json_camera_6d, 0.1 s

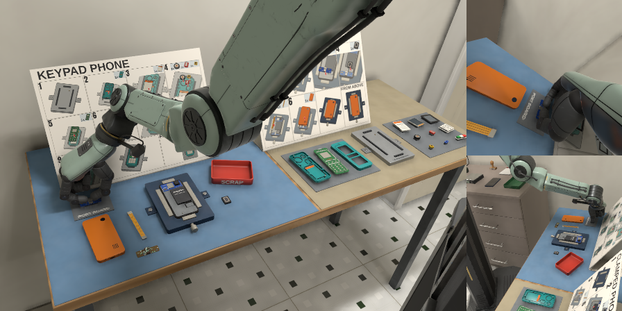R -341 106 940, -6 80 60, -91 20 -36, 0, tips 22 43 129, 25 68 131, 8 52 85, -13 49 75. Camera 682, 7 -80 -60
{"arm": {"position": [-0.341, 0.106, 0.940], "rotation": [0.409, 0.569, -0.713, -0.910, 0.201, -0.362], "gripper": 0.000, "thumb": [0.022, 0.043, 0.129], "index": [0.025, 0.068, 0.131], "middle": [0.008, 0.052, 0.085], "ring": [-0.013, 0.049, 0.075]}}

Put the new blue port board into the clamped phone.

{"arm": {"position": [-0.341, 0.104, 0.939], "rotation": [0.409, 0.569, -0.713, -0.910, 0.201, -0.362], "gripper": 0.000, "thumb": [0.023, 0.051, 0.126], "index": [0.026, 0.062, 0.127], "middle": [0.008, 0.052, 0.081], "ring": [-0.013, 0.049, 0.072]}}
